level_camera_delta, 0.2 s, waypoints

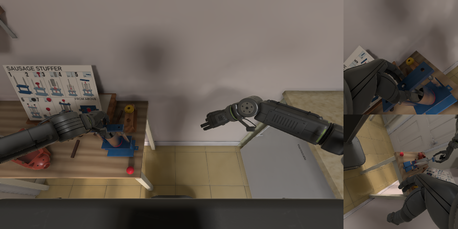R 182 597 327, -2 93 37, -95 10 -31, 60, tips 13 3 104, 20 75 106, 5 76 105, -9 34 55, -18 33 50. L -273 543 288, -1 100 -2, 1 -2 -100, 24, tips 13 -19 105, 20 -56 105, 5 -56 105, -8 -36 47, -18 -35 42. Base. Head 0 57. Camera 790, 0 84 54, 100 0 0

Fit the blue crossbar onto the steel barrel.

R500500500500500500500t500500500i500499500m500501500r500500499l500500500 L501507499500500500485t502479494i499509497m499511496r500500500l500500500 B500500500
